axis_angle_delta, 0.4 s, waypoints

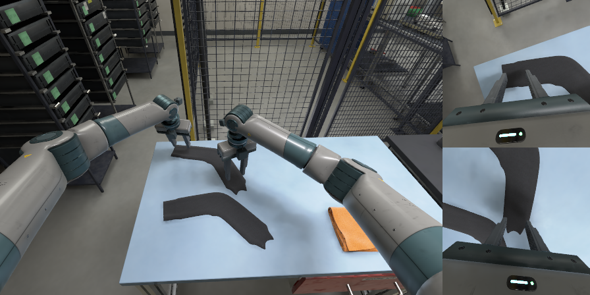R 667 -75 903, 0 0 -100, 38 -93 0, 52. L 843 148 905, 33 -6 -94, -18 -98 0, 52. Base. Camera 140 -3 1544, 73 -3 -69, -4 -100 0

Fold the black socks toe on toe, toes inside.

right position: 0.0 0.0 -4.2; rotation: -0.33 0.94 0.11 0.1; gripper: 3.4
left position: 0.0 -0.3 -4.2; rotation: -0.07 -0.99 -0.13 0.3; gripper: 3.4
base: 0.0 0.0 0.0
